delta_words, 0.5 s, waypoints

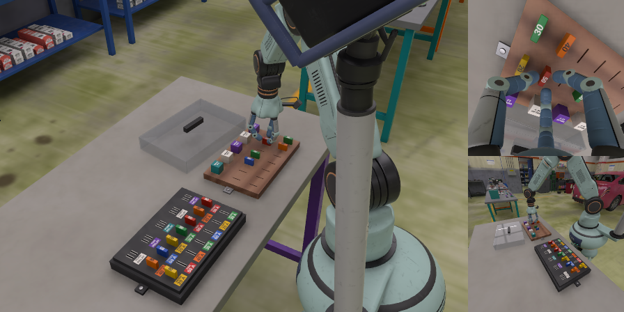R 95 852 1185, 1 100 -2, -50 -1 -86, 23, tips 0 -20 146, 17 10 146, -17 10 146. Base. Camera 904, 0 62 79, 100 0 0

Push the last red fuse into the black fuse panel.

R down 15 near 1 tipaway 1 close 1t500500500i500500500m501501500 B500500500
